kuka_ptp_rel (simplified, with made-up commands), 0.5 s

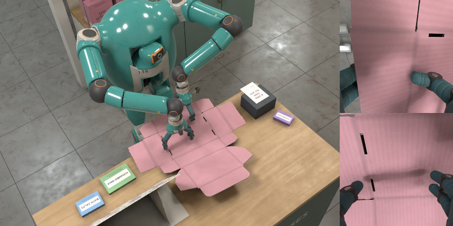R joints 96 35 -85 74 96 -79 -33, 528 -61 41, 0 0 -100, -1 100 0, 106, tips 0 -62 145, 12 61 147, -12 61 147. L joints 106 42 -102 117 75 -64 -79, 409 52 17, 26 0 -97, 97 0 26, 40, tips 0 29 129, 12 -28 131, -12 -28 130. Torso joints 482. Base. Camera 1451 -442 1459, -59 23 -77, 45 89 -8

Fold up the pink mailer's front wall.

R: PTP_REL {A1 -1.79, A2 -1.47, A3 -2.04, A4 -1.50, A5 -0.70, A6 2.73, A7 -0.14}
L: PTP_REL {A1 -0.04, A2 -0.01, A3 -0.01, A4 -0.19, A5 0.08, A6 0.07, A7 -0.20}
L: GRIP(39.2)
